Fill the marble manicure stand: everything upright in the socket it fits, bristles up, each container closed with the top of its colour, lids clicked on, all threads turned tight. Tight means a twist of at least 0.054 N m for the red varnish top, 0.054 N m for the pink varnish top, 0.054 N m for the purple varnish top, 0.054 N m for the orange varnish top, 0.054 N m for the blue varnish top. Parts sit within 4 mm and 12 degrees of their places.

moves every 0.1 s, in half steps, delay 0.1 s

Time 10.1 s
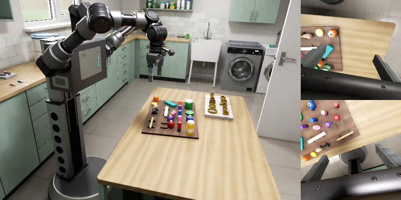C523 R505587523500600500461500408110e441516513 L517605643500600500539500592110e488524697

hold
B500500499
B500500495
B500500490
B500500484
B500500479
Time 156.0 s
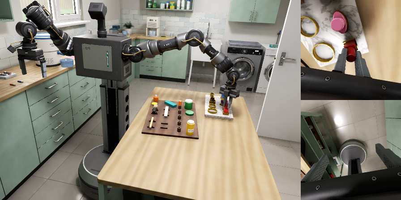C523 R356587520500600500405500531110e341517583 L623647571501600500559500419019e566545592

L500502500501620502500
L500502500500620500500
L500502500500618500500
L500502500500620500500
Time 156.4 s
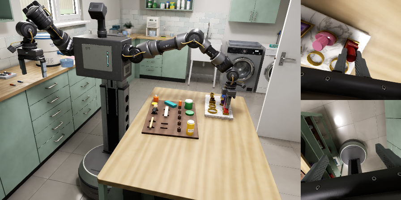C523 R356587520500600500405500531110e341517583 L623648571500600500482500402019e564545588

L500502500500620500500
L500502500498620501500
L500502500500618500500
L500502500500620500500e496522472
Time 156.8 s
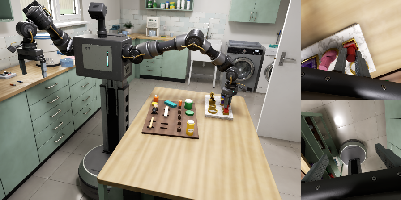C523 R356587520500600500405500531110e341517583 L623648572500600500416500446020e563546583

L499500498500620500500
L499500498500620500500
L499500498498620501500
L498500501501620502500
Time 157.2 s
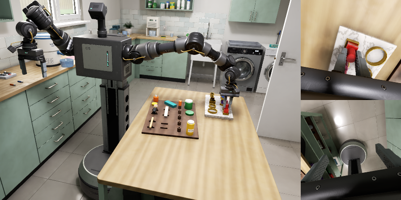C523 R356587520500600500405500531110e341517583 L624648571500600500403500525019e563550578

L500500500500620500500
L500500500500618500500
L500500500500618500500
L500500500500620500500
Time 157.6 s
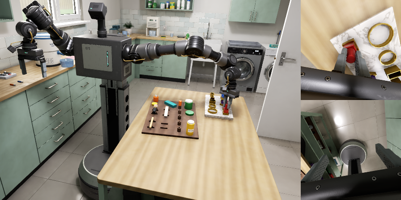C523 R356587520500600500405500531110e341517583 L623648571500600500451500587020e563555575

L500500500500608500500
L502500499500586500500
L502500499500558500500
L499500498500528500500
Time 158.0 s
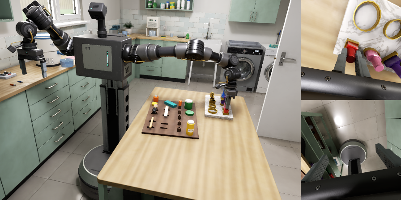C523 R356586520500600500405500531110e341517583 L623648571500600500517500599020e563559573

hold
hold
L500500500
L500500500498500501513
hold
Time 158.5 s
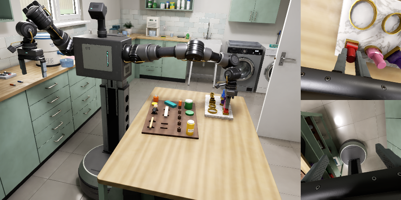C523 R356586520500600500405500531110e341517583 L623648571500600500524500597019e563560573

hold
hold
L500498500
L500488500
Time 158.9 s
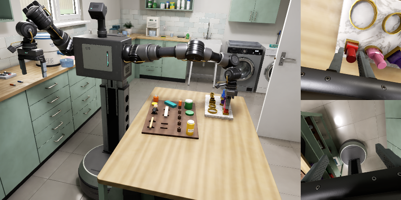C523 R356587520500600500405500531110e341517583 L623648571500600500524500597032e563560574

L498474501
L492456498502498499500
L482442496502492499500
L454446487504482500500e454442450
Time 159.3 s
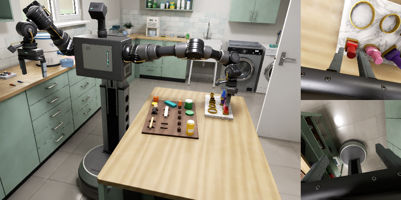C523 R356586520500600500405500531110e341517583 L623642571500600500523500597032e562558573

L425460480508470498492
L400480471511460496500e408438402
L383492466511454496500e395434409
L376500465511452496500e395436425
